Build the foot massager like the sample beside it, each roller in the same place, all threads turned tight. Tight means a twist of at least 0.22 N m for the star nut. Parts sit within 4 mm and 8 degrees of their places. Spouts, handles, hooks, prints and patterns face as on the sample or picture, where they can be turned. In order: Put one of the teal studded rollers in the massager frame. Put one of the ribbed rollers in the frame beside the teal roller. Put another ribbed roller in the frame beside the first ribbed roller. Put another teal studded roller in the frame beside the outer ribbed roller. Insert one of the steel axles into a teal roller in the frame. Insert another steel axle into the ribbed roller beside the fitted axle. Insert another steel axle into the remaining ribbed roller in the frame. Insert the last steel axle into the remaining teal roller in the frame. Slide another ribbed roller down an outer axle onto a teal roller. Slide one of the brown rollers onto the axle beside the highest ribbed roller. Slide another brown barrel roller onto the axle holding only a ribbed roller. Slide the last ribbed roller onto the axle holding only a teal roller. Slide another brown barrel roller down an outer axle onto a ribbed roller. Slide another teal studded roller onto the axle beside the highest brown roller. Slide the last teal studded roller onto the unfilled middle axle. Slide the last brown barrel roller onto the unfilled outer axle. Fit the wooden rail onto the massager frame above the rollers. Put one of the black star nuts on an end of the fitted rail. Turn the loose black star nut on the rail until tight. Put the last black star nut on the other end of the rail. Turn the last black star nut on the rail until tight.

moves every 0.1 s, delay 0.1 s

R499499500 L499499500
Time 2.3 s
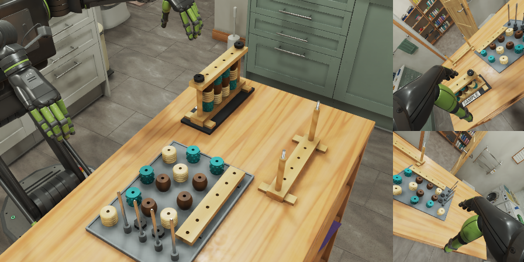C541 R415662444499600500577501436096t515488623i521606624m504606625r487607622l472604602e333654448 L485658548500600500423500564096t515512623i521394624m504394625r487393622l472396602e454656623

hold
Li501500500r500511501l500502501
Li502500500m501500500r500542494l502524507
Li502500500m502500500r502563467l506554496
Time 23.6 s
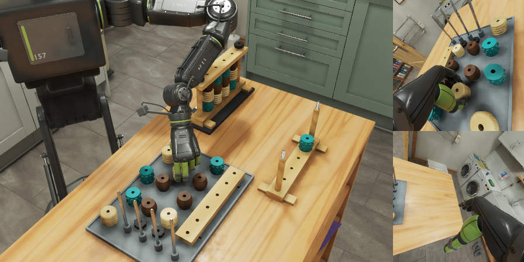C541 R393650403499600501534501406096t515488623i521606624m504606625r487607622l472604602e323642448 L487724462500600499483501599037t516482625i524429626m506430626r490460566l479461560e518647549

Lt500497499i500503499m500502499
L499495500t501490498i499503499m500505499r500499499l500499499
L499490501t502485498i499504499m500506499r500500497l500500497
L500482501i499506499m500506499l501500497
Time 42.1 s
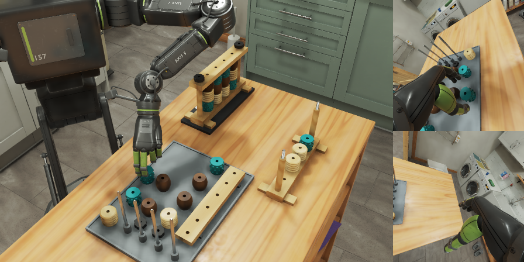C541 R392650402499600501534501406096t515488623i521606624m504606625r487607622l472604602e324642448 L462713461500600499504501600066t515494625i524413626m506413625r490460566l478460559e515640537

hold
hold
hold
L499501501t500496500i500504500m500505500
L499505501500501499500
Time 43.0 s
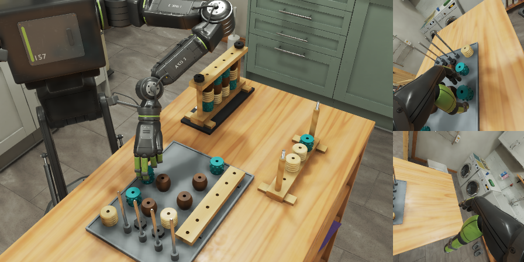C541 R392650402499600501534501406096t515488623i521606624m504606625r487607622l472604602e324642448 L462719461500600499505501600055t515489625i524418626m506420625r490460566l478460559e515643536

L500513501t500496500i500505500m500505500
L499508501t500496500i500505500m500505500
L499503501t500496500i500506500m500505500
Lt500496500i500506500m500505500
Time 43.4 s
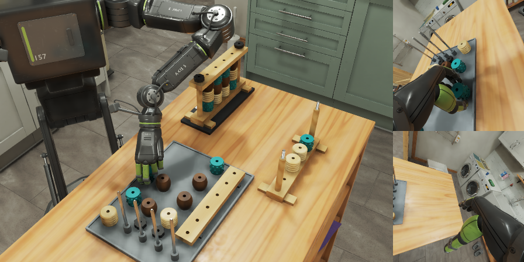C541 R393650402499600501534501406096t515488623i521606624m504606625r487607622l472604602e324642448 L462724461500600499505501600044t515484625i524424626m506426625r490460566l478460559e515647535

Lt500495500i500506500m500505500
Lt500495500i500506500m500505500
Lt500499500i500502500m500501500
Lt500493499i500503499m500502499r500500499l501500500
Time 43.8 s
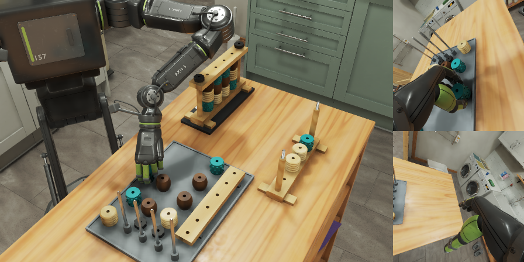C541 R392650402499600501534501406096t515488623i521606624m504606625r487607622l472604602e324642448 L462724461500600499505501600037t515482625i524430626m506430626r490460566l478460559e515647535

L500499501500499500500t501488498i499505499m500504498r500500497l501500498
L500495501t501485497i499506498m500506498e500496498
L499490501500501500500i499507498r500500497l501500497e499491499
L499482500t501485497i499509498m500508498r500500497
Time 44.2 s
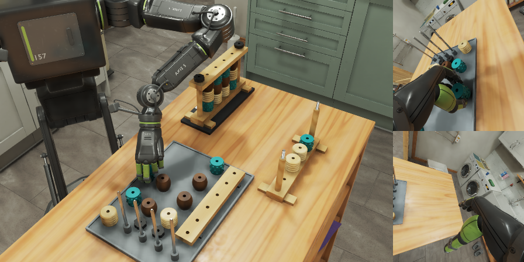C541 R393650402499600501535501406096t515488623i521606624m504606625r487607622l472604602e324642448 L462723461500600499505501600035t515480624i524430626m506430625r490460563l479460557e515646535

L500475501r500500497l500500498
L503468503500499500500r500500497l500500498
L509465505500498500500
L520467509500496500500r500499497l500499498
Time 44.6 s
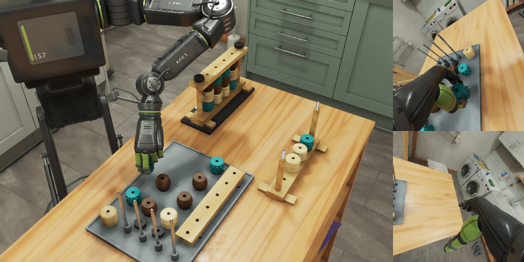C541 R392650402499600501535501406096t515488623i521606624m504606625r487607622l472604602e323642448 L464711462500600499504501600035t515480624i524431626m506431626r491460559l479460554e516639540

L531472512500495500500
L541479515500492500500
L547485515500490500500r499499499l500499498e506499540
L549490514500489500500e503503535
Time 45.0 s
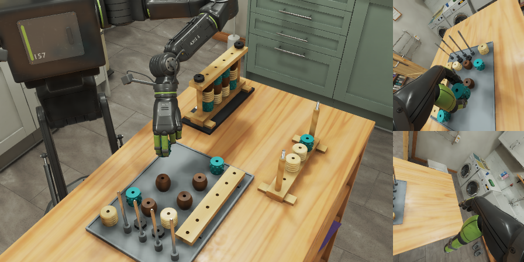C541 R393650403499600501534501406096t515488623i521606624m504606625r487607622l472604602e323642448 L481701467500600499493501600035t515480624i524431626m506431626r490459557l479459552e519637556

L549493513500489499500e502504533
L550495511501488499500t502485497r500499499
L551498509501488500500
L551499507500489500500
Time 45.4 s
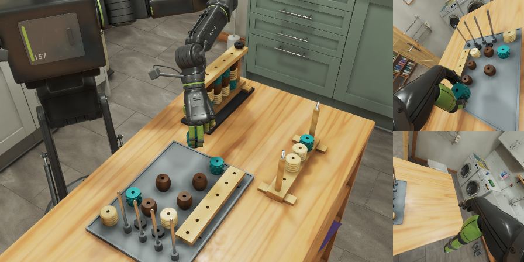C541 R393650403499600501534501406096t515488623i521606624m504606625r487607622l472604602e324642448 L503700472500600500476500597035t515480624i524431626m506431625r490458556l478458551e519640569

L551501505500489499500
L551502502500488499500
L551503499500488499500
L550504496500488499500
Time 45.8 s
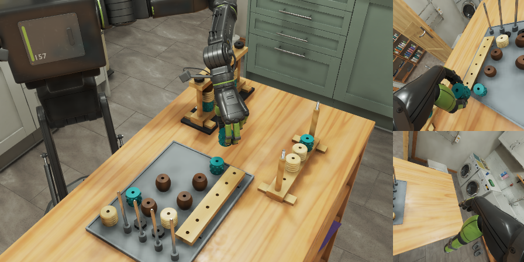C541 R393650403499600501534501406096t515488623i521606624m504606625r487607622l472604602e324642448 L525701474500600500460500592035t515480624i524431626m506431625r490458556l478458551e519642572

L549505492500489500500e501496483
L548506488500489500500e501494475
L546506483499489499500e500494470
L541508479500491499500
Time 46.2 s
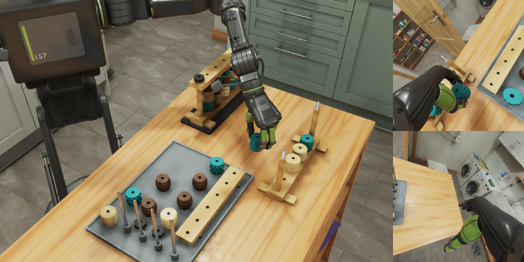C541 R393650403499600500534501406096t515488623i521606624m504606625r487607622l472604602e324642448 L544704470500600500447500585035t515480624i524431626m506431625r490458556l478458551e519641566

L536507476500494499500
L526506476499496499500
L517504479
L509503485500499499500
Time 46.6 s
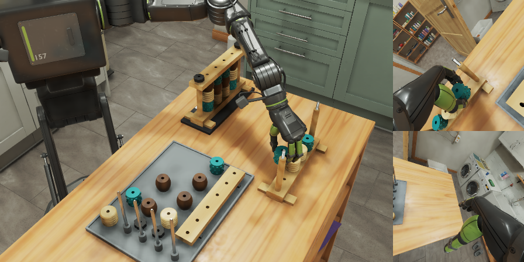C541 R393650402499600501534501406096t515488623i521606624m504606625r487607622l472604602e323642448 L559708460500600500440500580035t515480624i524431626m506431625r490458556l478458551e519641551

L504502491
hold
L499499500
hold
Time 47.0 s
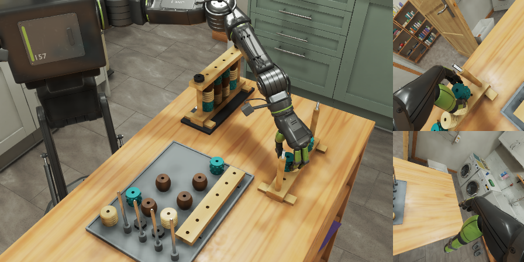C541 R393650403499600501534501406096t515488623i521606624m504606625r487607622l472604602e323642448 L561709456500600500439500580035t515480624i524431626m506431625r490458556l478458551e517642545

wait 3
L497497500
Lt500485497r500499499
hold
hold
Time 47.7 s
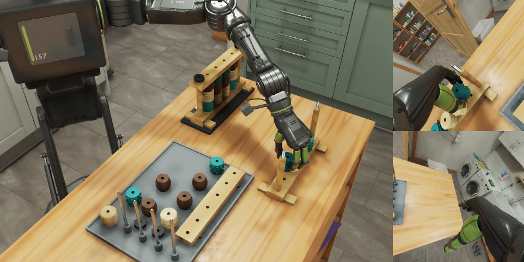C541 R393650403499600501534501406096t515488623i521606624m504606625r487607622l472604602e323642448 L561709456500600500439500580035t515480624i524431626m506431625r490458556l478458551e517642545

L499502501
L499506501
L499513501499500499500
L499518500499500498500
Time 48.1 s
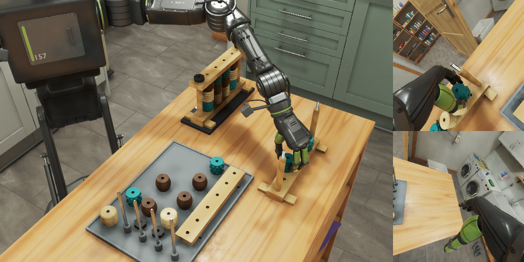C541 R393650403499600501534501406096t515488623i521606624m504606625r487607622l472604602e323642448 L561710456500600500440500580035t515480624i524431626m506431626r490457556l478458551e517643544

L498520501
L498516501e497506492
L499511501e498503493
L499506500
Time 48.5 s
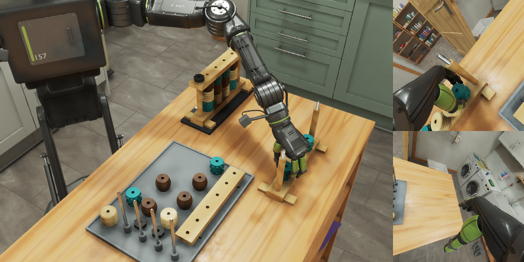C541 R393650402499600501534501406096t515488623i521606624m504606625r487607622l472604602e323642448 L561719456502600500440502580035t515480624i524431626m506431626r490457556l478458551e517645543

L498502501
hold
hold
hold
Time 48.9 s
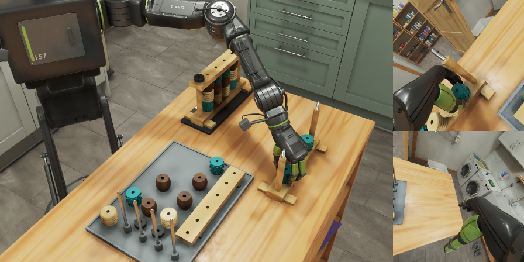C541 R393650403499600501534501406096t515488623i521606624m504606625r487607622l472604602e323642448 L561721456502600499440502580035t515481624i524431626m506431626r490457556l478458551e517646542

Lt501489498i499506499m500505498
L498498500500499500500t500496500i500502500m500502500
Lt500501500i500499500m500499500
L498497501500501500500t500503500i500497500m500497500
L499494501t500505500i500495500m500495500
L499489501t500509500i500489500m500488500r500502504l500501504
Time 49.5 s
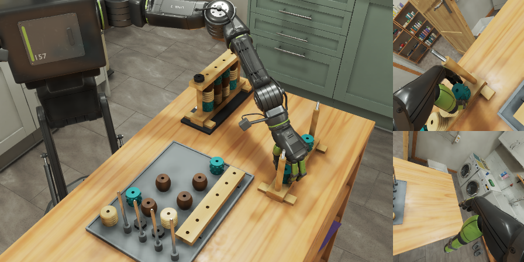C541 R393650402499600501534501406096t515488623i521606624m504606625r487607622l472604602e323642448 L561720456502600499440502580040t514483625i524428626m506429626r490457556l478458551e517646542

L499480501t500504500i500491500m500491500r500501503l500501503
L498471502r500502507l501502506
L498460501i500499500r500501504l500500503
L498453501t501499500l500500503
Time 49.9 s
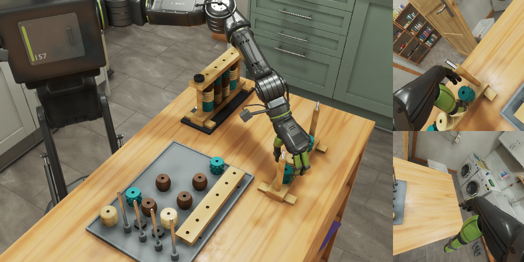C541 R393650403499600501534501406096t515488623i521606624m504606625r487607622l472604602e323642448 L561711456502600499440502580055t514488625i524419626m506419626r490459561l479460556e517643544

L497448499r500500502l500500502e499481502
L495449497r500500502e497480500
L488456489500501500500r500500502
L480466481r500500502l501500501
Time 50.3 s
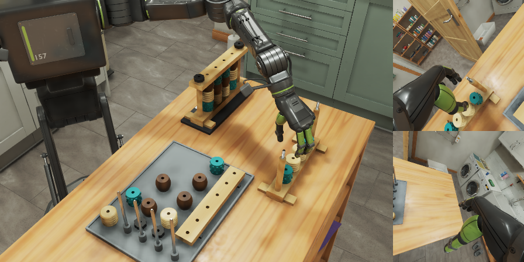C541 R393650403499600501534501406096t515488623i521606624m504606625r487607622l472604602e323642448 L560690455502600499440502580054t515488625i524419626m506419626r490460564l478460558e517636546

L471476472500502500500
L464484467500502500500
L459491465500502500500l500501501e488492469
L457496465500502500500e486493467
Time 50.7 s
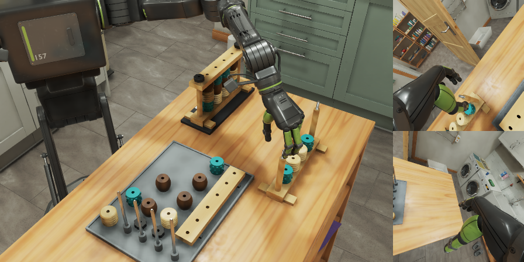C541 R393650402499600501534501406096t515488623i521606624m504606625r487607622l472604602e324642448 L545682440502600499442502582054t515488625i524419626m506419626r490460566l479461559e513630536

L457499465500502501500e483495467
L456502467500503501500e483499467
L455502468e481499468
L455502468500502500500e478499467
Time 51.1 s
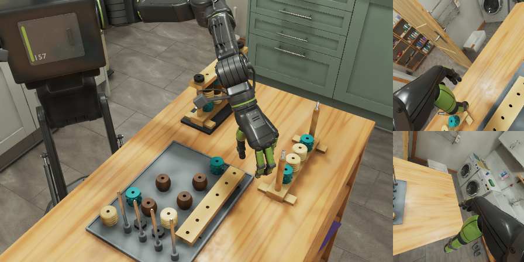C541 R393650402499600501534501406096t515488623i521606624m504606625r487607622l472604602e324642448 L529682427501600499445501584054t515488625i524419626m506419626r490460566l479461560e508629526

L455504469500502500500e477503468
L454503470500502500500e475504468
L453503472500503500500e473503469
L453503473e471505470
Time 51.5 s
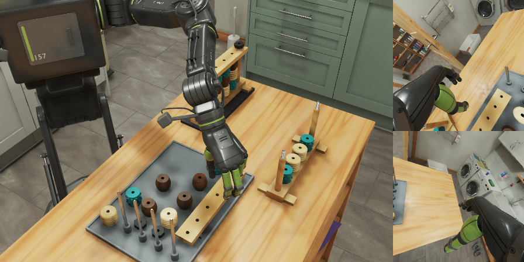C541 R393650402499600501534501406096t515488623i521606624m504606625r487607622l472604602e323642448 L510684413500600500447500585054t515488625i524419626m506419626r490460566l479461560e499629513

L455502474499502501500e470506471
L457502477e469505473
L463501482
L471500487
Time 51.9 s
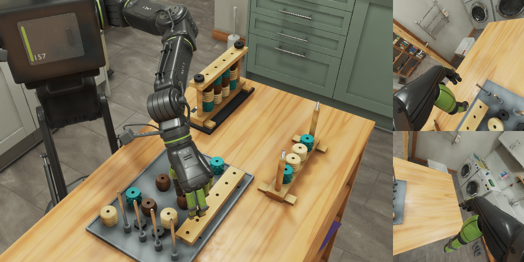C541 R392650402499600501534501406096t515488623i521606624m504606625r487607622l472604602e323642448 L491686401499600500450500586054t515488625i524419626m506419626r490460566l479461560e487630501

L481499492
L488500496
L495500499
hold
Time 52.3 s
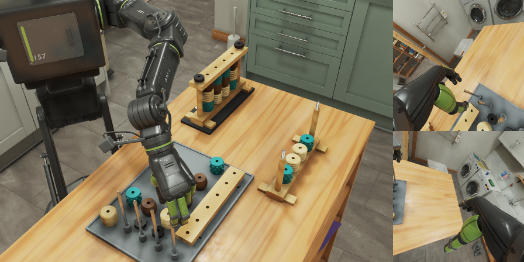C541 R392650402499600501534501406096t515488623i521606624m504606625r487607622l472604602e323642448 L484686397499600500450500586054t515488625i524419626m506419626r490460566l479461560e480631496

hold
L500498502500501500500
hold
L500499502500500500500
Lt500494500i500506500m500507500
